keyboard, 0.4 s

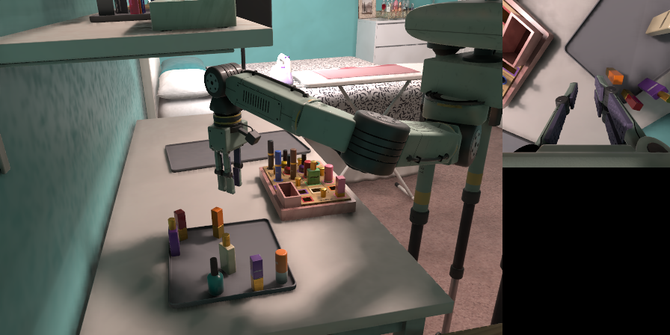R -64 421 902, 0 100 1, -61 1 -80, 29. Base. Camera 1344, -2 39 92, 100 4 0

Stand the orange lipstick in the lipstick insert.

> a30 f16 s45 e1
